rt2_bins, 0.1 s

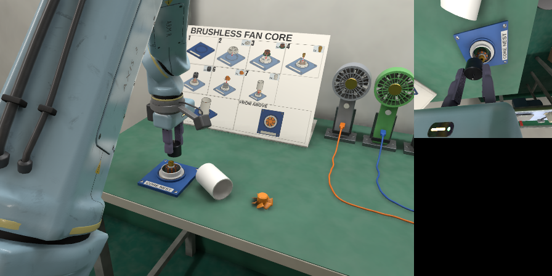R 542 150 81, 1 1 -100, -100 1 -1, 31. Camera 23 -191 421, 80 39 -46, 44 -90 0

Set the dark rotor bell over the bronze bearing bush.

0 125 129 126 128 128 128 156
